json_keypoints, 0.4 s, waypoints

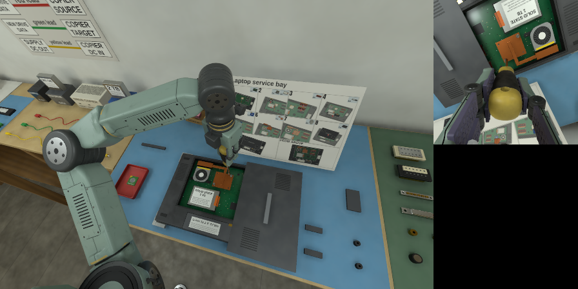R 611 -114 1070, 0 0 -100, 40 91 1, 31. Base. Camera 342 -226 1562, 50 25 -83, 28 -95 -12
{"arm": {"points": [610.7, -114.8, 1189.6, 600.9, -137.5, 1069.5, 621.3, -91.2, 1069.7]}, "base": [0.0, 0.0, 0.000]}

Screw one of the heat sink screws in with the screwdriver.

{"arm": {"points": [615.6, -118.6, 1188.3, 620.2, -127.6, 1068.3, 611.2, -109.3, 1068.3]}}
